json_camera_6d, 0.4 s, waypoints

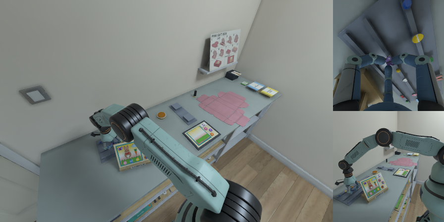R -358 225 839, 1 73 68, 45 -61 65, 15, tips 0 -16 133, 14 8 133, -13 8 133. Base. Camera 769, 0 -73 -68
{"arm": {"position": [-0.358, 0.225, 0.839], "rotation": [-0.892, -0.305, 0.334, 0.452, -0.613, 0.648], "gripper": 0.015, "thumb": [0.000, -0.016, 0.133], "index": [0.014, 0.008, 0.133], "middle": [-0.013, 0.008, 0.133]}, "base": [0.000, 0.000, 0.000]}

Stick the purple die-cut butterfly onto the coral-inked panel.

{"arm": {"position": [-0.283, 0.191, 0.845], "rotation": [-0.892, -0.302, 0.336, 0.452, -0.608, 0.653], "gripper": 0.001, "thumb": [0.000, -0.014, 0.132], "index": [0.009, 0.006, 0.130], "middle": [-0.010, 0.006, 0.131]}, "base": [0.000, 0.000, 0.000]}
